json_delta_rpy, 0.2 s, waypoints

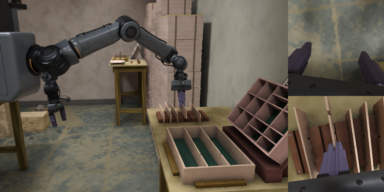R 335 -751 924, -29 -10 -95, -31 95 -1, 3. L 390 -5 747, 1 -14 -99, -100 -1 -1, 94. Base. Camera -871 -855 1291, 94 23 -26, 24 -97 -1

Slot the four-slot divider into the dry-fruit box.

{"right": {"position": {"x": -18.7, "y": -6.0, "z": 39.5}, "rotation": {"roll": 0.3, "pitch": 0.3, "yaw": 3.8}, "grip": 0.00}, "left": {"position": {"x": 0.0, "y": 0.0, "z": 0.1}}, "base": {"forward": 0.1, "left": 0.0, "turn_left": 0.0}}
